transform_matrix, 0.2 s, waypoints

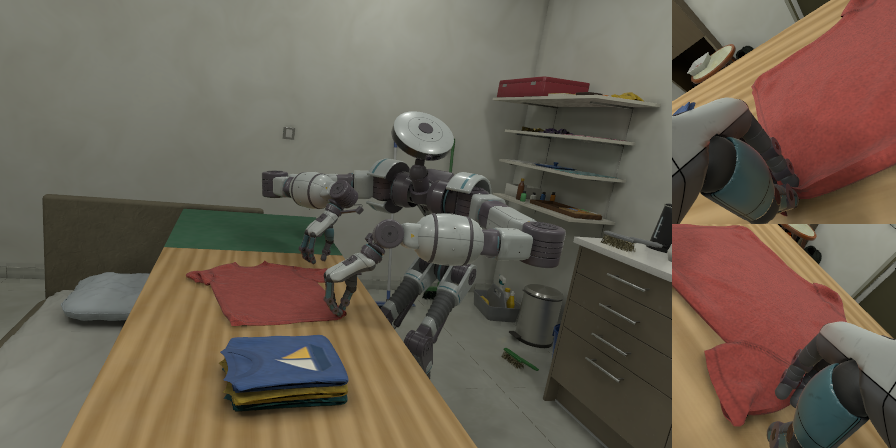R 587 -112 50, -6 1 -100, 98 -20 -6, 28, tips 21 35 152, 30 83 154, 6 84 155. L 825 201 29, 0 0 -100, -90 43 0, 0, tips 22 -46 154, 31 -63 155, 7 -59 154. Base. Camera 1770 971 551, -74 -64 -22, -67 74 11
right matrix: 0.203 0.977 -0.060 0.587 0.979 -0.203 0.015 -0.112 0.002 -0.062 -0.998 0.050; gripper: 0.028; thumb: 0.021 0.035 0.152; index: 0.030 0.083 0.154; middle: 0.006 0.084 0.155
left matrix: -0.429 -0.903 -0.004 0.825 -0.903 0.429 0.003 0.201 -0.001 0.005 -1.000 0.029; gripper: 0.000; thumb: 0.022 -0.046 0.154; index: 0.031 -0.063 0.155; middle: 0.007 -0.059 0.154
base: 0.000 0.000 0.000

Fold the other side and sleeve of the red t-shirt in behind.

right matrix: 0.220 0.975 -0.032 0.595 0.975 -0.220 0.013 -0.090 0.005 -0.034 -0.999 0.051; gripper: 0.030; thumb: 0.021 0.033 0.153; index: 0.030 0.084 0.155
left matrix: -0.429 -0.903 -0.005 0.825 -0.903 0.429 0.002 0.202 0.000 0.005 -1.000 0.029; thumb: 0.026 -0.083 0.137; index: 0.028 -0.039 0.143; middle: 0.007 -0.049 0.148
